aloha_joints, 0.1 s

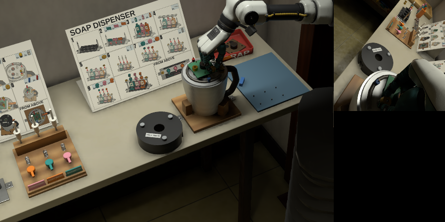R joints -4 57 119 65 -65 -11, 414 -344 1002, 0 0 -100, 82 57 0, 5, tips 11 31 124, 16 56 126, 6 45 63, -10 42 57, -22 42 51. Torso joints 452. Base. Camera 202 1001 2150, 19 -69 -70, -98 -20 -7
[-0.073, 0.991, 2.074, 1.142, -1.137, -0.199, 0.05, 0.011, 0.031, 0.124, 0.016, 0.056, 0.126, 0.006, 0.045, 0.063, -0.010, 0.042, 0.057, -0.022, 0.042, 0.051, 0.452, 0.000, 0.000, 0.000]

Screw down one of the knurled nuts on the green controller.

[-0.104, 0.978, 2.106, 1.025, -1.127, -0.045, 0.00, 0.022, 0.052, 0.117, 0.021, 0.034, 0.116, 0.006, 0.045, 0.062, -0.011, 0.043, 0.056, -0.021, 0.041, 0.052, 0.452, 0.000, 0.000, 0.000]
